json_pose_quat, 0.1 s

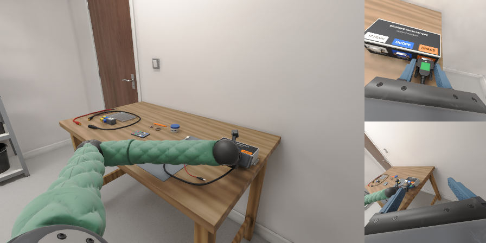R 655 -55 1138, 64 72 -26, 71 -69 -14, 110. L 745 390 852, 83 12 -55, 15 -99 0, 47. Camera 122 72 1278, 62 70 -36, 75 -66 0
{"right": {"position": [0.655, -0.055, 1.138], "rotation": [0.286, -0.747, -0.272, -0.536], "gripper": 0.110}, "left": {"position": [0.745, 0.390, 0.852], "rotation": [0.036, -0.878, -0.064, -0.473], "gripper": 0.047}}

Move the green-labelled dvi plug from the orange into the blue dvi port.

{"right": {"rotation": [0.286, -0.746, -0.271, -0.536]}, "left": {"position": [0.744, 0.391, 0.852], "rotation": [0.038, -0.877, -0.062, -0.476], "gripper": 0.007}}
